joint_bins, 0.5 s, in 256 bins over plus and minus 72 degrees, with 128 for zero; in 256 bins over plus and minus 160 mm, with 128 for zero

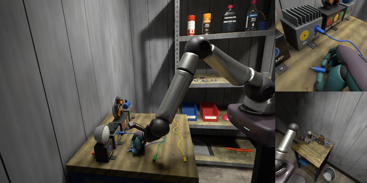R joints -3 56 15 91 93 -50 -9, 652 10 -3, 45 5 -89, 12 -99 1, 7, tips 18 31 106, 18 63 107, 6 43 74, -10 40 66, -21 39 59. Torso joints 698. Base. Camera 625 691 498, -3 -96 -29, -100 5 -7

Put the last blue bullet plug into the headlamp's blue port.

128 129 128 128 128 128 128 0 128 131 128 129 122 129 128 128 128 128 128 128 128 128 128 128 128 128 128
